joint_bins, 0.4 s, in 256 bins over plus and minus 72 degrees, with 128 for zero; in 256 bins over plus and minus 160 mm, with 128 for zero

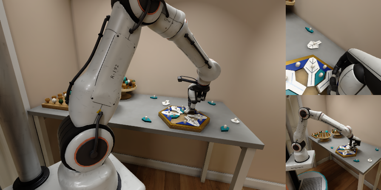R joints 11 18 103 35 43 -86, 684 1 41, 4 3 -100, 85 52 5, 0, tips 24 50 155, 26 81 157, 9 62 97, -14 58 87, -30 57 78. Torso joints 360. Base. Camera -46 -300 361, 68 66 -32, 70 -71 3

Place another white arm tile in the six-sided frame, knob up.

128 128 128 127 128 129 0 128 128 128 128 128 128 128 128 128 128 128 128 128 128 128 128 128 128 128
